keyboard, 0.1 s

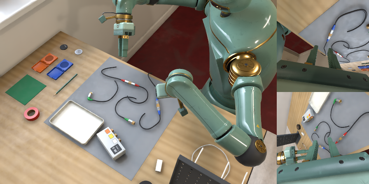R -63 704 722, -4 75 -66, -40 59 70, 29. L 115 775 568, -7 89 45, -99 -1 -13, 29. Camera 885, 0 80 60, 100 0 0

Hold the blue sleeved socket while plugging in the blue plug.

R> d1 w1 L> d2 r3
